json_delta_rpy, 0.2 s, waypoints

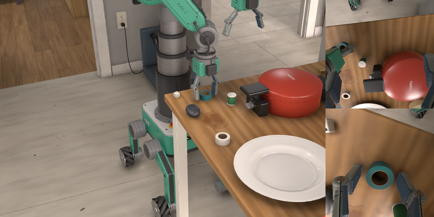R 476 -108 16, 0 0 -100, 2 100 0, 58. L 472 36 209, 0 0 -100, 0 100 0, 116. Camera 1589 -755 750, -78 34 -52, 43 90 -5

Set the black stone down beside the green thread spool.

{"right": {"position": {"x": -0.4, "y": -0.1, "z": 4.5}, "rotation": {"roll": 0.0, "pitch": -0.1, "yaw": 0.0}}, "left": {"position": {"x": 0.1, "y": 0.2, "z": 0.0}, "rotation": {"roll": 0.0, "pitch": -0.1, "yaw": 0.0}}}
